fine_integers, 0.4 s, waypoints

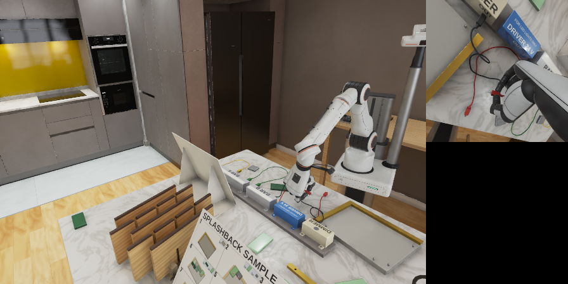R 522 -136 52, -73 8 -67, 61 -36 -71, 0, tips 24 51 154, 26 80 157, 9 64 89, -14 61 79, -31 59 72. Base. Camera 1623 164 795, -72 -57 -40, -60 80 -4
52167,-13564,5219,-20698,-13670,8402,0,2376,5105,15432,2567,8032,15720,924,6363,8911,-1449,6077,7919,-3118,5940,7186,0,0,0

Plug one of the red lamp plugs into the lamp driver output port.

54366,-13155,5219,-24909,-9331,7334,28,2743,7265,14338,3062,5870,14403,924,6289,8943,-1477,6069,7933,-3047,5919,7228,-17,-26,1
